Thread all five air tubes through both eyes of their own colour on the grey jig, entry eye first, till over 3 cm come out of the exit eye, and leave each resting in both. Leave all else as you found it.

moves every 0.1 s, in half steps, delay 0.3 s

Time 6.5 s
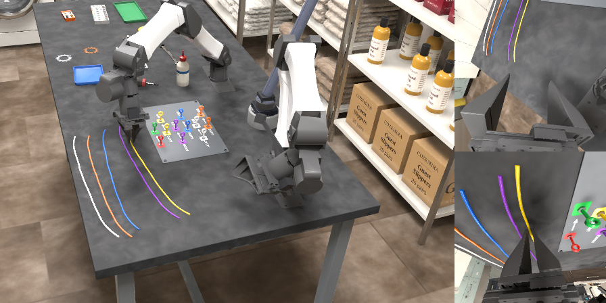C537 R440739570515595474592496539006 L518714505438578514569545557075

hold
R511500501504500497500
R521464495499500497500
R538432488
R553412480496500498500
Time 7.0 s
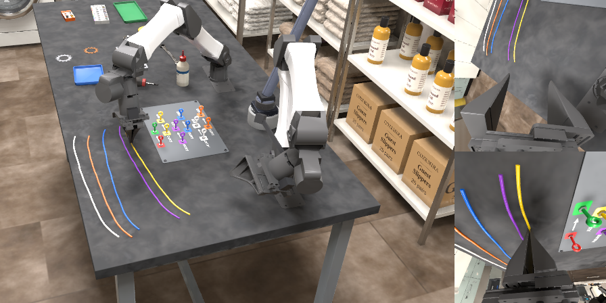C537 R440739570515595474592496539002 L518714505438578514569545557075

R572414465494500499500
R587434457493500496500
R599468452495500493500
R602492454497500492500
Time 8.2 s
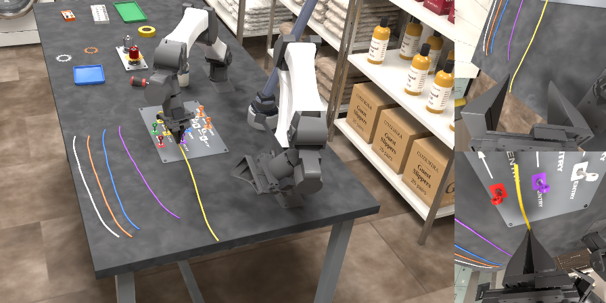C537 R474728557526594478591484539002 L518714505438578513569545557075

hold
hold
hold
R490498506
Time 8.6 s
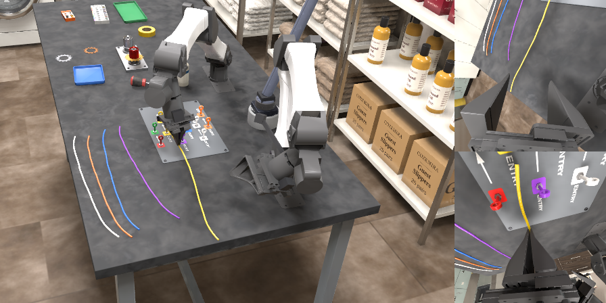C537 R474729558526594479591484539002 L518714505438578514569545557075

R483502511
R486502511
R491498504
R497494501498500499500
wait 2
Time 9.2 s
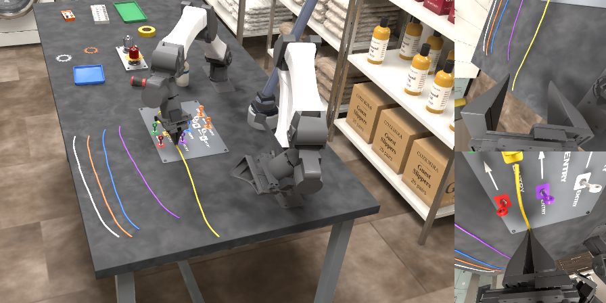C537 R472730559526594479591484539002 L518714505438578513569545557075

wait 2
R497492501
R496492503
R498494504500500500500
R498494504
R495494504
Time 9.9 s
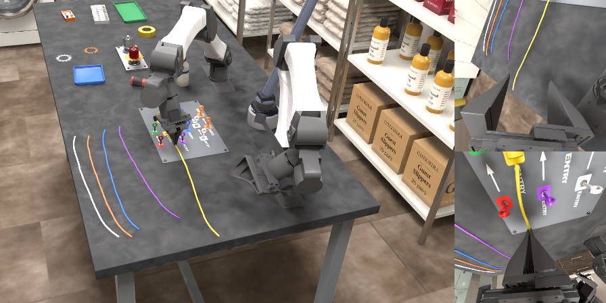C537 R472731560526594479591484538002 L518714505438578513569545557075

R497494505
R500496513
R499496520500498500500
R498496530500494500500
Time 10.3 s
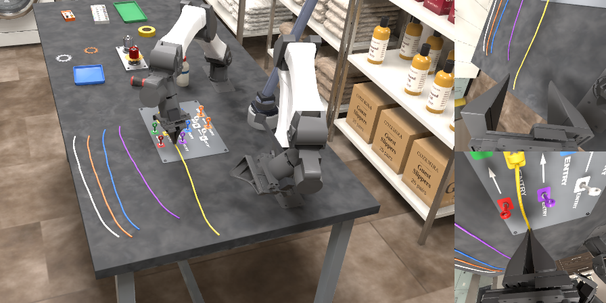C537 R471731561526594479591483538002 L518714505438578514569545557075

R494496538501492503500
R492496546501492503500
R489498544502492501500
R487498538502492501500
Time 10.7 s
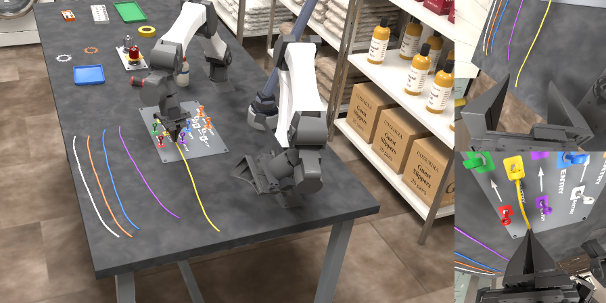C537 R471731564527594480590483540002 L518714505438578514569545557075

R489500530502492501500
R493498523
R492496516
R494494508
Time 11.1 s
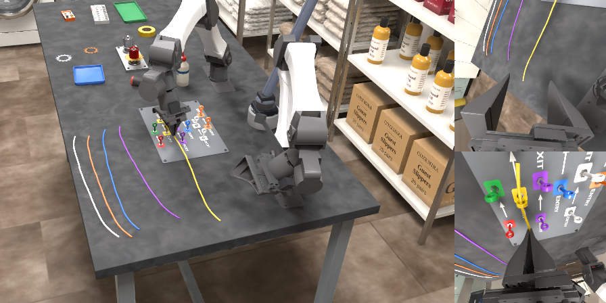C537 R469731573527595484588483545002 L518714505438578514569545557075

hold
hold
hold
hold
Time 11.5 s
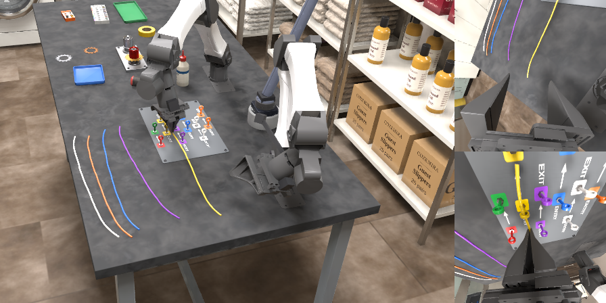C537 R469731576527595485587482546002 L518714505438578514569545557075

R494496504
R492498507496498503500
R491498509496500503500
R494498508
R493496505
R494496508497502501500
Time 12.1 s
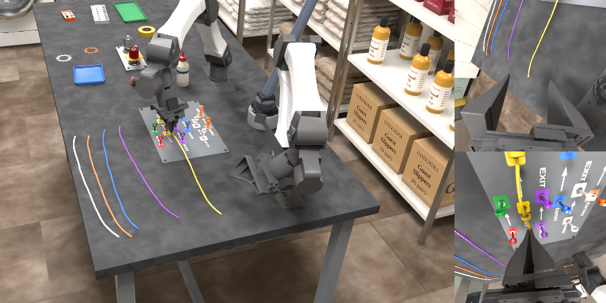C537 R468732577527595485587483546002 L518714505438578514569545557075

R491496513497504501500
R488496519497504501500
R489496512
R493496505499502502500
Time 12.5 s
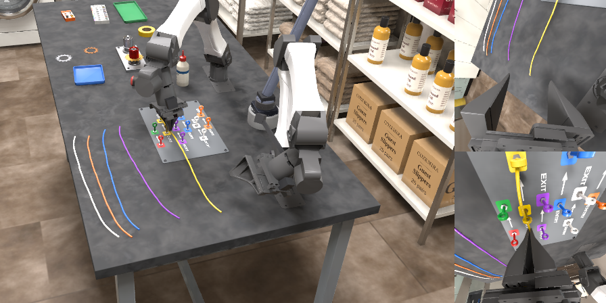C537 R467732579526595484588484545002 L518714505438578514569545557075

hold
hold
hold
R497496501497500501518
hold
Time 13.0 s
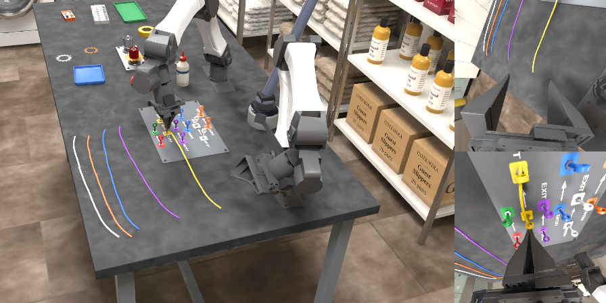C537 R466732581526595483588484544002 L518714505438578514569545557075

R498496499
hold
R500498491498502499500
R508504480
R513512466496504498500
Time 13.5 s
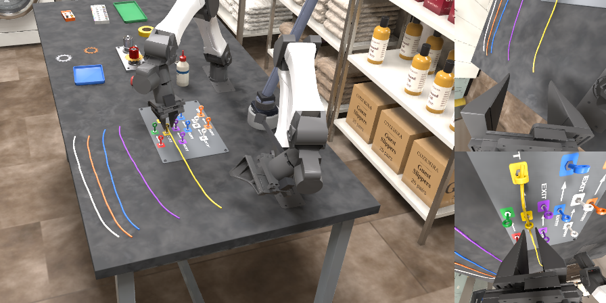C537 R466732581526595483588484544020 L518714505438578514569545557075

R519518458497504496500
R521518459497504496500
R517516466
R513510475498502499500
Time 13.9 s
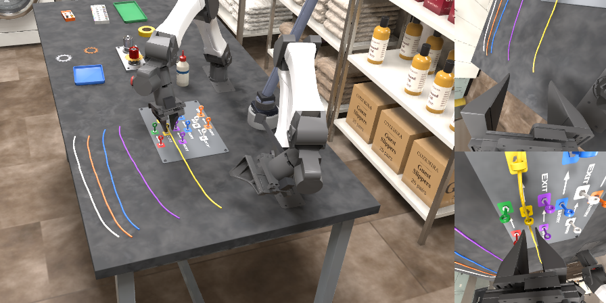C537 R468733576526595481589484542020 L518714505438578514569545557075

R506506485
hold
hold
hold
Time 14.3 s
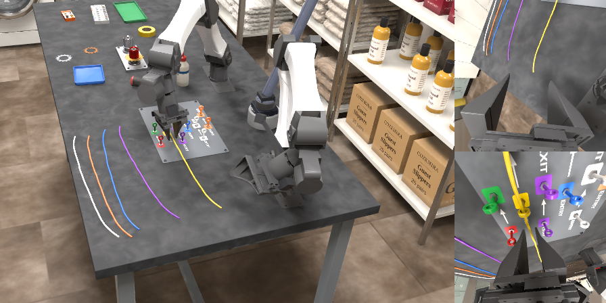C537 R470735572527594480590483541020 L518714505438578514569545557075

hold
R503502495498500499480
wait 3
R498500504
R493496514
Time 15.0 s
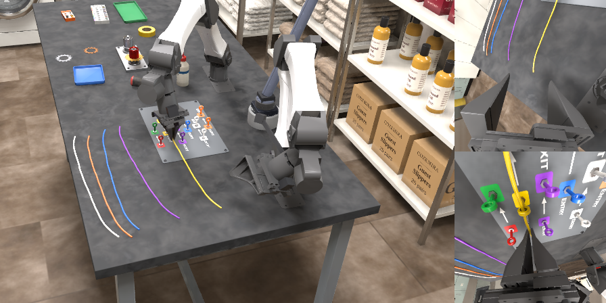C537 R470735571527594479590484541002 L518714505438578514569545557075

R490494524498500499500
R485490528
R484488528
R488490523
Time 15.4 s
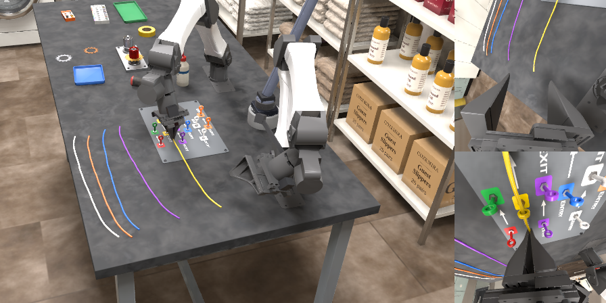C537 R469735574527594480590483541002 L518714505438578513569545557075

R493492519
R496494512
R497496505499500502518
hold
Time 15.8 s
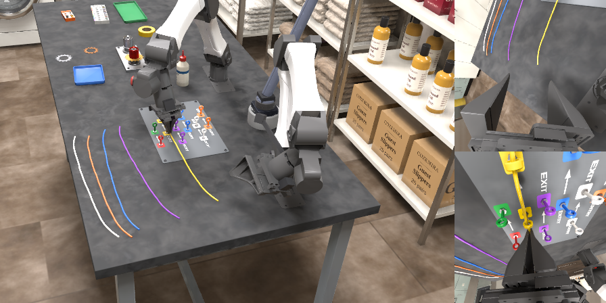C537 R467734578527594479590483541002 L518714505438578514569545557075

hold
hold
R498494499
hold
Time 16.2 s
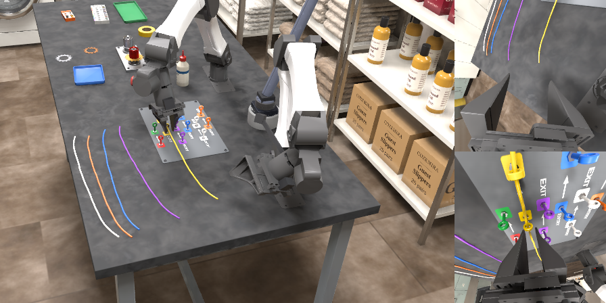C537 R467734579527594480590483541020 L518714505438578514569545557075

hold
R501472503496502503500
R500450504497504505500
R470444502498508508500
R436456498498510508500
R408476495495508509500
R389502497495510509506
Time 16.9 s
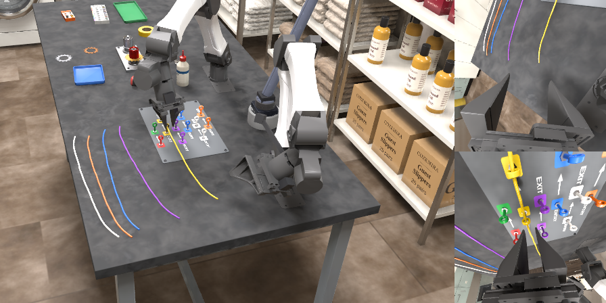C537 R465728580524595478591486538020 L518714505438578514569545557075

R382530493495510509500
R389546493495510509500
R415544495495506509500
R445532498498504508500
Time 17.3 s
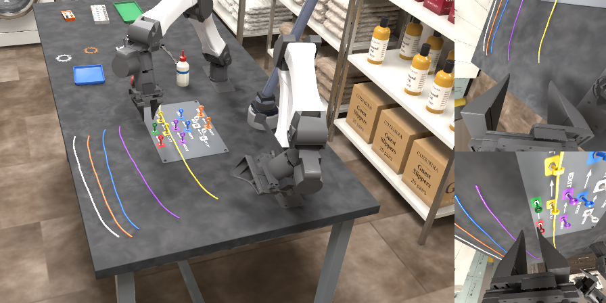C537 R445726578516595473594493533026 L518714505438578514569545557075

R467518499499504506500
R479510496498502504503
R488506496
R492506498
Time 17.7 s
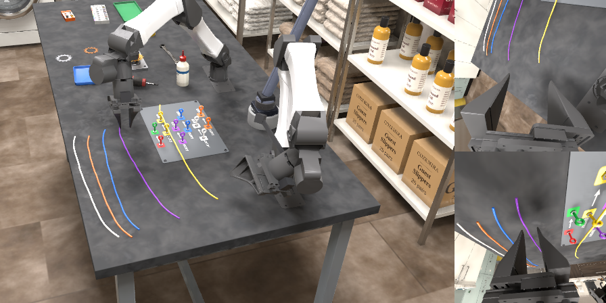C537 R434732578511595471596497529026 L518714505438578514569545557075

hold
hold
hold
R503506477
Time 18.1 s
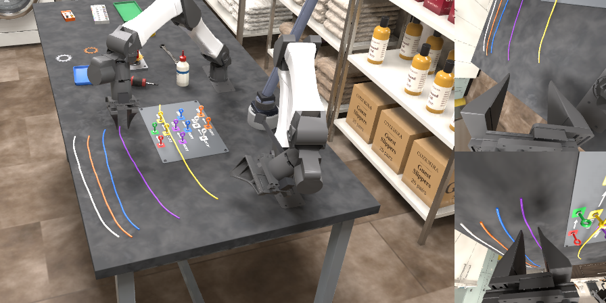C537 R433733578511595471596498529029 L518714505438578514569545557075

R512510455
R512514446497502501500
R512516450
R507522465502502501500
R505526482503500499500
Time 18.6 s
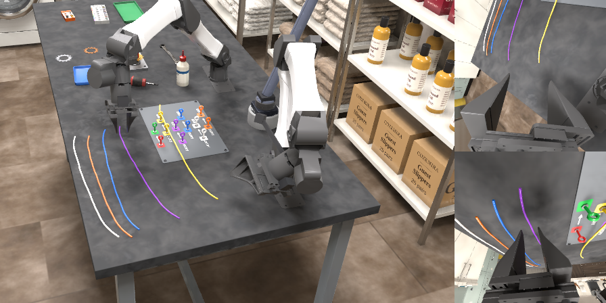C537 R434734572510595470596499529029 L518714505438578514569545557075

R504530497505500498500
R502528501505500498491
R502526501504500497500
R502528501504500497484
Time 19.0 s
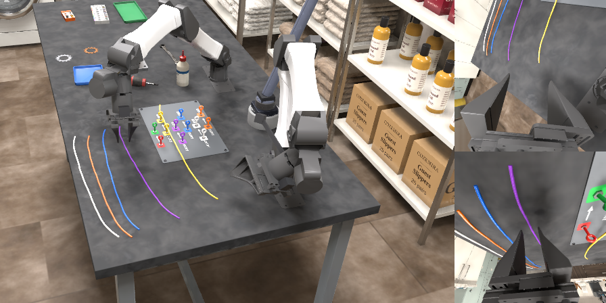C537 R435738567511595470596498528029 L518714505438578514569545557075

R504532502
R498536504505500498493
R502538501
R500540504
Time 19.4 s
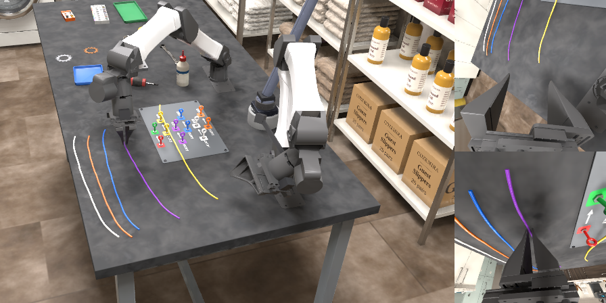C537 R436739567512595472596497528007 L518714505438578514569545557075

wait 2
R509506496503500499500
R520470488498500499500
R538440483
R554420478496500498500
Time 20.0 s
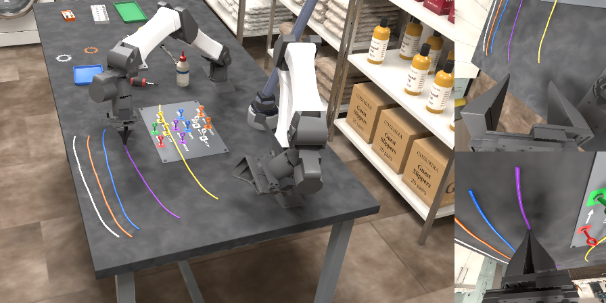C537 R436739567512595472596496528001 L518714505438578514569545557075

R567414469494500499500
R576420462489500499500
R590444456490500497500
R600468455490500497500
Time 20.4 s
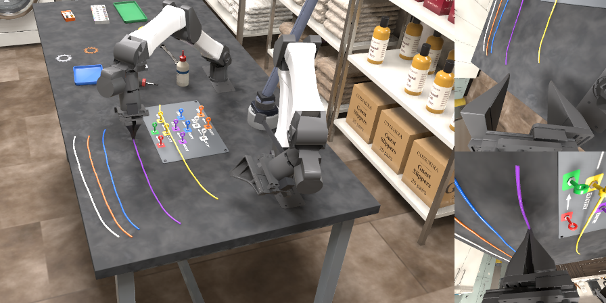C537 R444730564514595473596494528001 L518714505438578514569545557075

R603486456493500496500
R605494462496500494500
R602504463
R597508460500500496500
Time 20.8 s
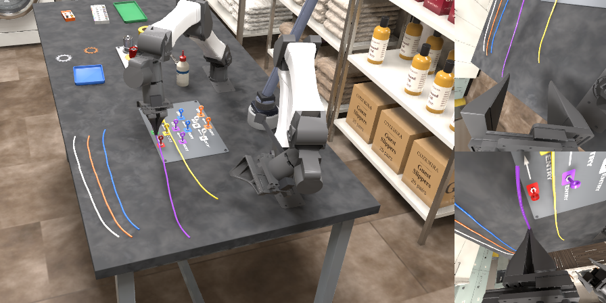C537 R464721555516593466596494529001 L518714505438578514569545557075

R579520469504500493500
R559536485507500490500
R532544503512500490500
R510542512513500493500
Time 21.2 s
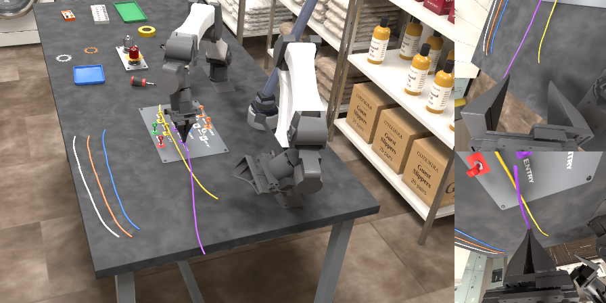C537 R482722548520592466595490529001 L518714505438578514569545557075

R500522509506500496500
R497502505498500499500
hold
hold
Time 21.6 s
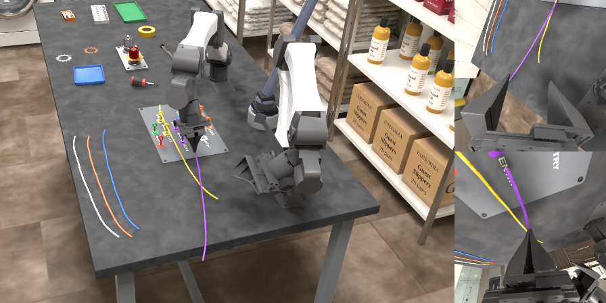C537 R486728548524593471595485528001 L518714505438578514569545557075

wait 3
R502500501502498505500
R503504504505498512500
R497506505506500514500
R498508504506500514500
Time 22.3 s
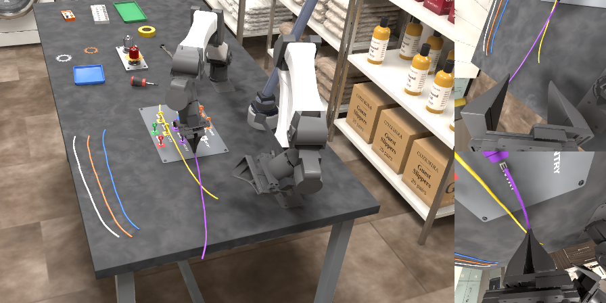C537 R486729549523593471595485528001 L518714505438578514569545557075

hold
R501506503504500505500
hold
R501504503502500501500
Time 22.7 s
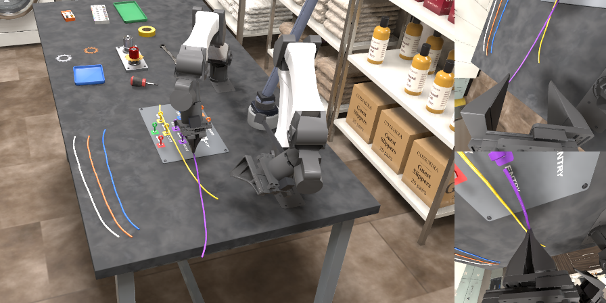C537 R485729549516595474596492528001 L518714505438578513569545557075

hold
hold
hold
R501506503504500502500
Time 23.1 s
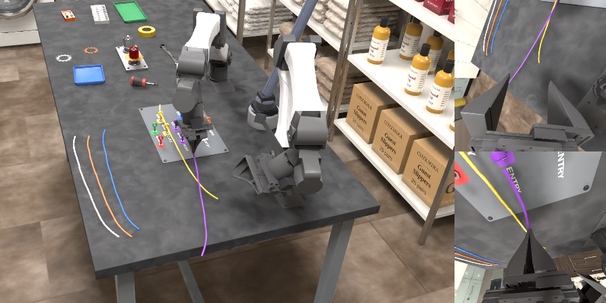C537 R485730550514596475596493528001 L518714505438578514569545557075

R500510504
R497508505504500502500
R498508508505500503500
R501504507
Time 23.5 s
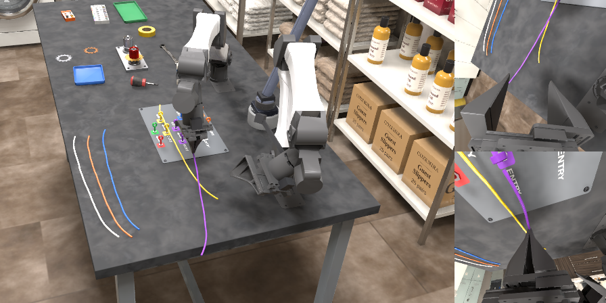C537 R485730550514596476596493528001 L518714505438578514569545557075

R496504507503500504500
R493500510
R481492515501502503500
R482490522
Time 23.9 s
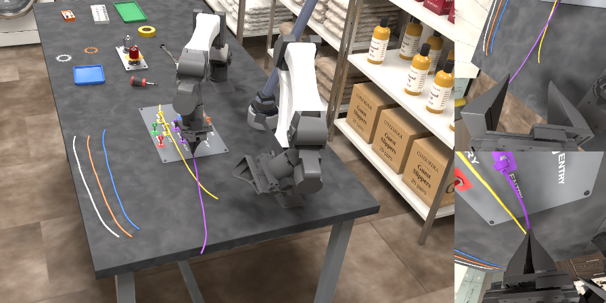C537 R485731551512597478596494528001 L518714505438578514569545557075

R478490529
R475492536499502502500
R475494541499504502500
R480498539
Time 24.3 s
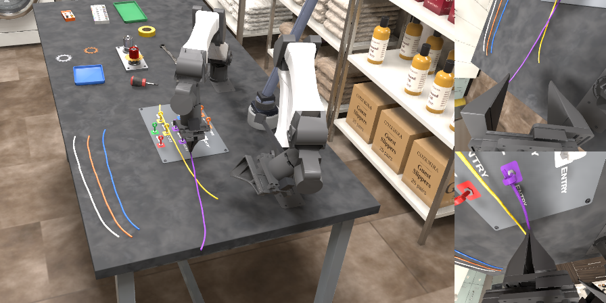C537 R482732555511597479596494527001 L518714505438578514569545557075

R488500532
R493498523
R495494518
R496494512499500502500
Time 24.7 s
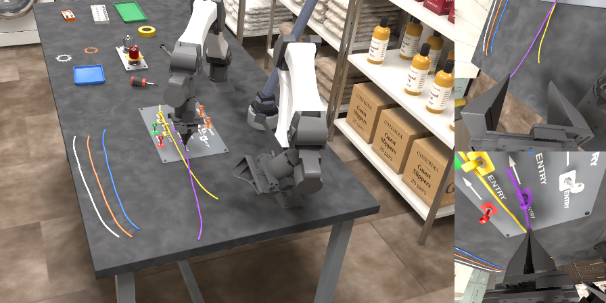C537 R478732562511597479597495525001 L518714505438578514569545557075

hold
hold
hold
hold
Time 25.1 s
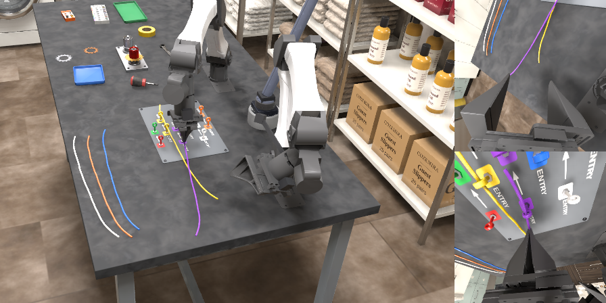C537 R478732565510597479597495525001 L518714505438578514569545557075

R495494504
R496494512495502502500
R497496514495500502500
R498496513
R496496507496498503500
R497496510
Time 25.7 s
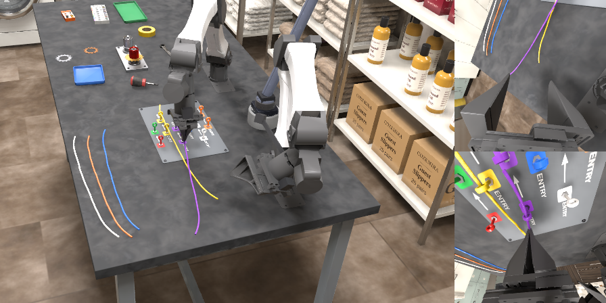C537 R478732567510597478597496525001 L518714505438578514569545557075

R497496514499496502500
R495496518498496504500
R494496515496496503500
R495496509
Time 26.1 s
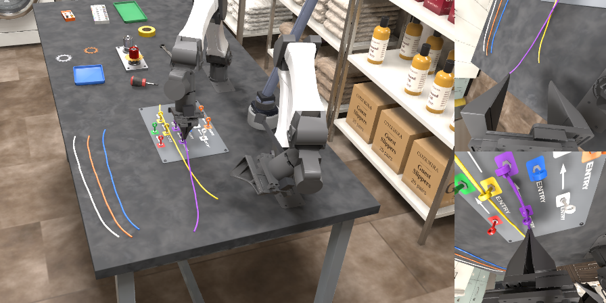C537 R478732569510597477596497526001 L518714505438578514569545557075

R495494502
hold
hold
R498496499499500502519
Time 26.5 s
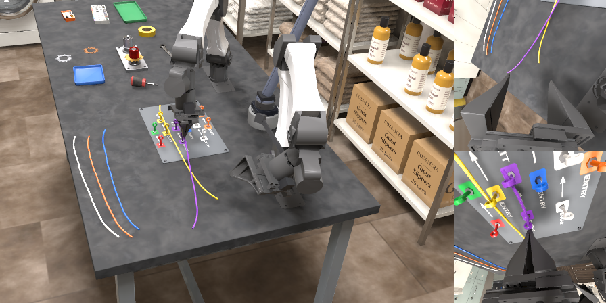C537 R477732571509597477596498528001 L518714505438578514569545557075

hold
hold
R496494500
R498496499498500499500
R503502490501500494500
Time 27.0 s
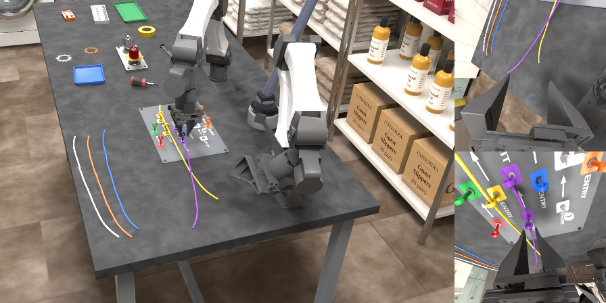C537 R477732571509597477596498528020 L518714505438578514569545557075

R506506479502498487500
R508514463502498483500
R509520460502498479500
R509518464503498481500
R507512474504498484500
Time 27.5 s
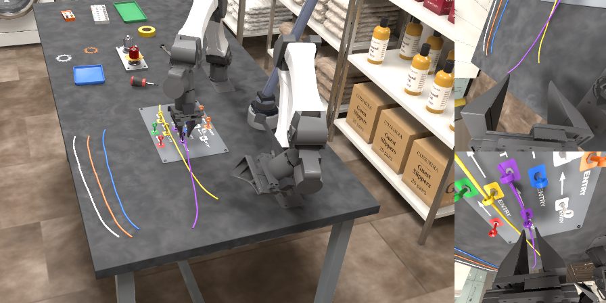C537 R478732570513597477596494529020 L518714505438578514569545557075

R504506484
hold
hold
hold
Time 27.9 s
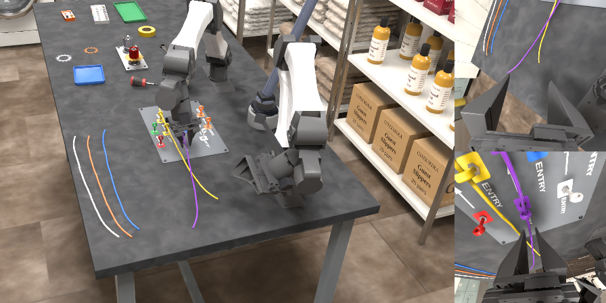C537 R480735562526594479594481530020 L518714505438578514569545557075

hold
R498504499501500498480
hold
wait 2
R497498505498500499500
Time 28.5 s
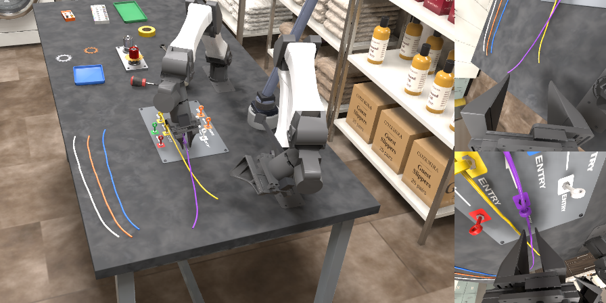C537 R480735562526594479593480530009 L518714505438578514569545557075

R495492513
R493490523497500501500
R491488527
R492488529
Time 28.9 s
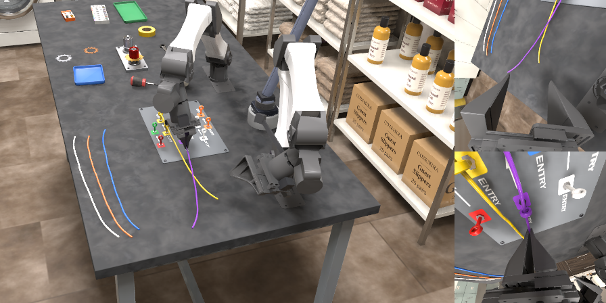C537 R480735562527594479593480530002 L518714505438578514569545557075

R492490525
R494494520
R496496512
R499496506498500499518
